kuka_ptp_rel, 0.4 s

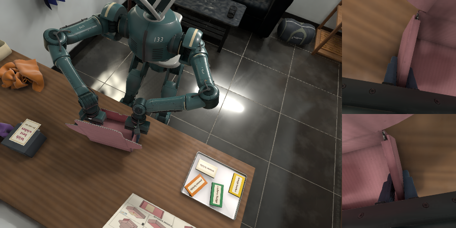R joints 102 23 -113 85 -82 69 -126, 530 -100 31, 11 2 -99, 9 -100 -1, 17. L joints 96 30 -109 103 -113 69 -95, 519 107 22, 41 3 -91, 10 -100 1, 10. Torso joints 256. Base. Camera 850 302 974, -49 -7 -87, -33 94 11

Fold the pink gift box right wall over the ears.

R: PTP_REL {A1 0.17, A2 0.00, A3 -0.03, A4 0.27, A5 -0.12, A6 0.10, A7 0.29}
R: GRIP(10.6)
L: PTP_REL {A1 0.09, A2 0.09, A3 -0.09, A4 0.27, A5 -0.06, A6 0.00, A7 0.18}
L: GRIP(7.9)
